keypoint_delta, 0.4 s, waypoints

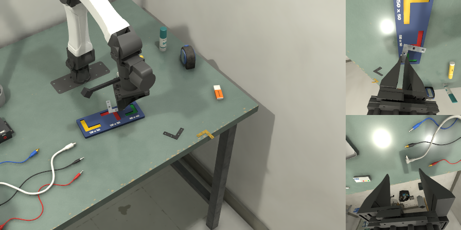R -553 1159 727, 8 100 -4, 81 -4 58, 75. L -118 1208 1142, 9 99 7, -26 -4 97, 11. Camera 1280, 3 73 68, 100 -4 0

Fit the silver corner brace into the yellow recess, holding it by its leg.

L424518470507497505505498526
